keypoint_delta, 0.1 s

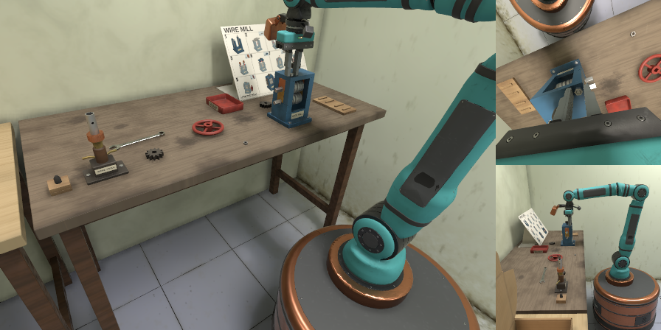R 153 266 957, 1 100 0, -89 1 -46, 21. Base. Camera 1257, 2 55 83, 100 -4 0

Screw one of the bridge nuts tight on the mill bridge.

R501500500478500517516500482 B500500500
